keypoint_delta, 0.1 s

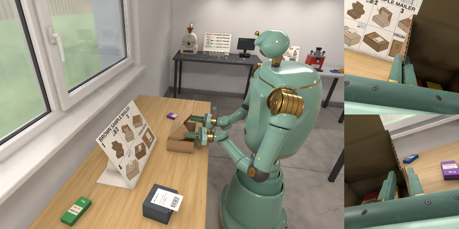R 152 662 1177, -97 -1 25, 25 5 97, 24. L 95 661 982, -99 -2 10, 11 -5 99, 3. Base. Camera 785, 1 48 88, 100 -3 0

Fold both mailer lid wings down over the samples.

R527487518501515477493515478 L499501500501502504500502495 B500500500
